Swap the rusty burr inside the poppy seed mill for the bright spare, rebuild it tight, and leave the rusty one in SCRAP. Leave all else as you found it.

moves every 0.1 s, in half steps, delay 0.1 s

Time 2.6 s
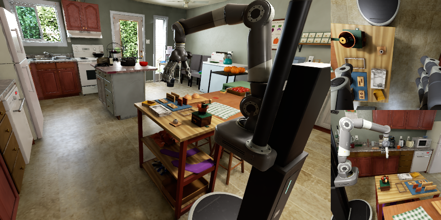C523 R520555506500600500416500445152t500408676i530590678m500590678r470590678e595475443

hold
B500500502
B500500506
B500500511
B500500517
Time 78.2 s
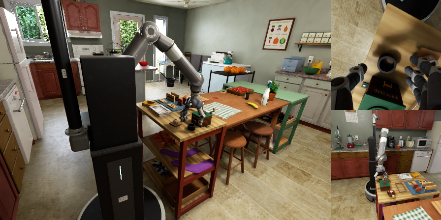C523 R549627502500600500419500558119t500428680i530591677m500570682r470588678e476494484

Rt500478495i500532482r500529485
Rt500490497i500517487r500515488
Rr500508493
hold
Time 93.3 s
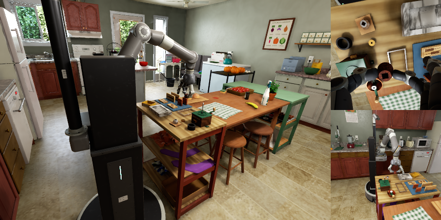C523 R538599552498600506467494594029t500472659i530595676m500524661r470595676e459494499

R414520568505500503500
R414522568504502501500
R414522568504502501500
R412524568504502501500
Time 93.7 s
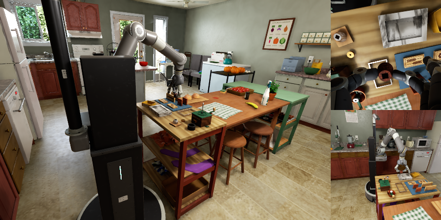C523 R518604567497600509469490595029t500472659i530595676m500524661r470595676e452494503

R414524566504502501500
R414526566506500501500
R414526568506500501500
R416528568504502501500
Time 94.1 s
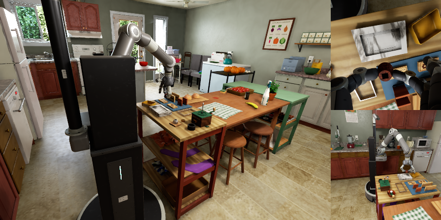C523 R499610582496599513470487594029t500472659i530595676m500524661r470595676e445495508

R416528568504502501500e464518533
R414530568506502501500
R416532566
R420532565504500501500
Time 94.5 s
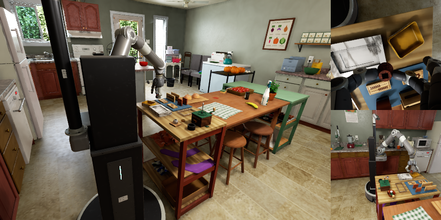C523 R480617598496599515472484595029t500472659i530595676m500524661r470595676e437500515

R422534563504500501500
R432534552
R447532540502502502500
R469524524
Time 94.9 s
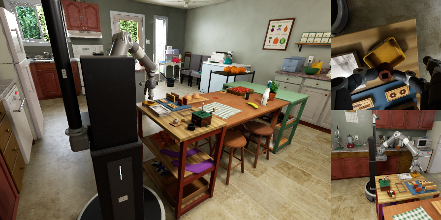C523 R464625611495598517472482594029t500472659i530595676m500524661r470595676e432507522

R487518512
R495508505
R498502500
R500498498502500500500
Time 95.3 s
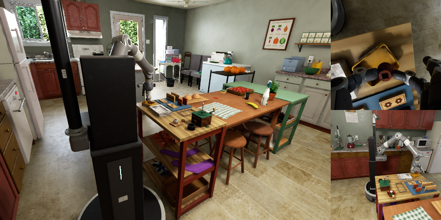C523 R461628613495598517473482595029t500472659i530595676m500524661r470595676e431509524

hold
R500498500
R500500502500498500500
R502506502500494500500
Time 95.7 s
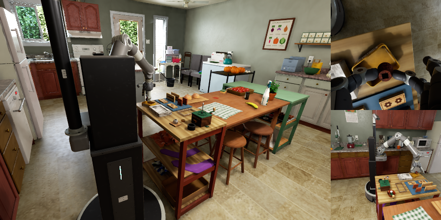C523 R461628613495598518473481594029t500472659i530595676m500524661r470595676e431508524

R503512504500492500500
R503522504500494500500
R502528502500496500500
R500530500
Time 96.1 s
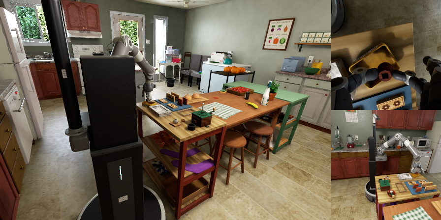C523 R462632614494598518468481593029t500472659i530595676m500524661r470595676e433511526

R498526498
R500520498
R500514498
R500506500
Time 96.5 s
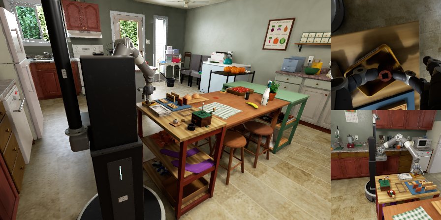C523 R462637614494598518468481593029t500472659i530595676m500524661r470595676e434513527

hold
hold
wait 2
Rt500514492m500478488
Rt500505498m500492497
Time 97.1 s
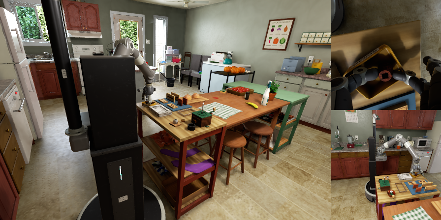C523 R462638614494598518468481593029t500472659i530595676m500524661r470595676e434513527

R500496500t500499500m500501500
R500494500t500498500m500502500
R500486500t500496500m500504500
R500476498t500498500i500510495r500510495
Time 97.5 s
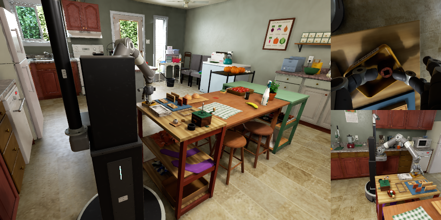C523 R462636614494598518468481593033t500470659i530595676m500526661r470595676e434512527

R503458495t500500499i500517491m500502499r500517491
R508444487i500517490m500500499r500517490
R521446463498498498500t500502499i500516489r500516489
R536456439i500513490r500514490e505456461
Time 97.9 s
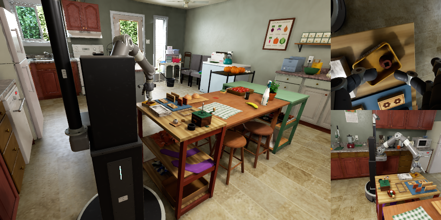C523 R464626610494598518467482593034t500470658i530613666m500527660r470613666e433506521

R548468425496498501500i500510493r500511492e510458458
R553476418i500506495r500506495
R555486414494500499500i500503497r500502498
R555490414494498497500
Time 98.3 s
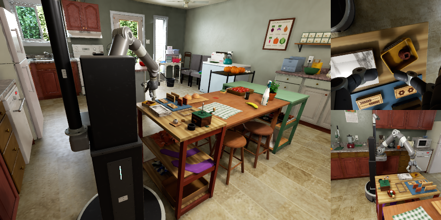C523 R475620592494599515467484593034t500471658i530621660m500527660r470622659e437497511

R553492414494498497500i500505496r500504496
R553494414494498499500i500505496r500504496
R553498414494498499500
R555500414494498499500r500504496
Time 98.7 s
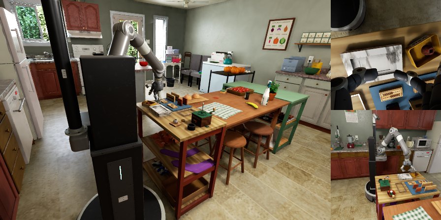C523 R487619573496599512465487593033t500471658i530624658m500527660r470622660e441491503

R555502416494498499500
R555502416494498497500r500505496
R553504414494498497500
R553506414494500499500r500503497
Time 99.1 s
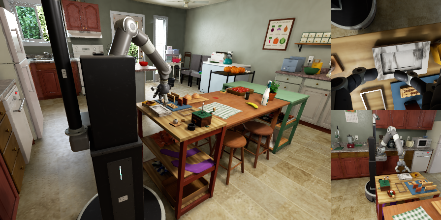C523 R499620553497600508463491592033t500471658i530624657m500527660r470624657e446488496

R553508414494500499500
R553510416496498499500
R553512414496498499500
R553516416496498499500
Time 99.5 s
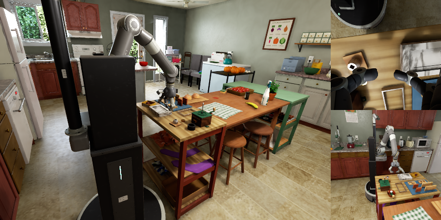C523 R511622534498600505462495592033t500471658i530624657m500527660r470625656e451486491

R550522421496500499500
R543524430496500499500
R530522452
R515520476498500498500e510510511
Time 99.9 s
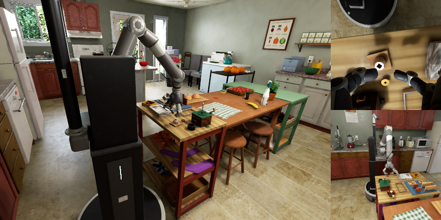C523 R520627519498600503461497592033t500471658i530624657m500527660r470625656e458488489

R505512491
R502504500
hold
R500500500
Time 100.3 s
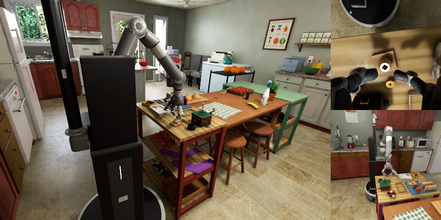C523 R521629518499600502461498592033t500471658i530624657m500527660r470625656e458489491

Rt500496500m500504500
R500510500t500495500
R502524500m500504500
R502536500
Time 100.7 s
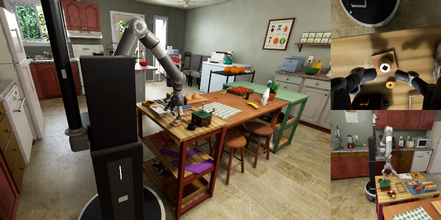C523 R521631518499600502461498592041t500467658i530624657m500531660r470625656e459490492

R502540500
R500534500
R500524500
R500512500
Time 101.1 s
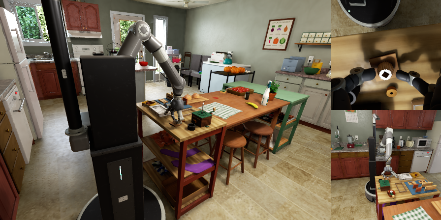C523 R522639518499600502461498592043t500466658i530624657m500532660r470625656e463493495

hold
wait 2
Rt500508500m500495500
hold
Rm500495500
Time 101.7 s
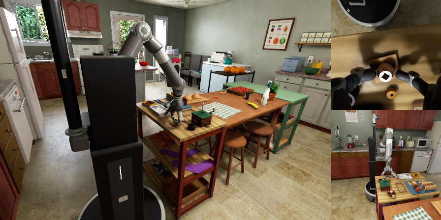C523 R522639518499600502461498592035t500471658i530624657m500529660r470625656e463494495

Rm500494500
Rt500500499m500494498r500498502
Rt500505496i500496503m500486493r500493506
Rt500511493i500493506m500479488r500493506
Rt500513493i500493506m500479489r500492506
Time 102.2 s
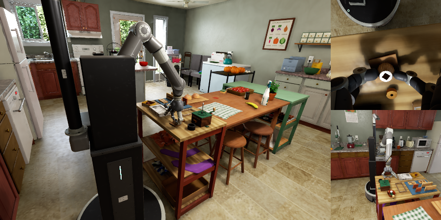C523 R522639518499600502461498592031t500471658i530622659m500525660r470621660e463494495

R500494500t500515493i500492506m500478489r500492506
R500486500i500492506r500492506
R502470500500498500500i500492506r500492505
R510452501500494500500i500492505r500492505
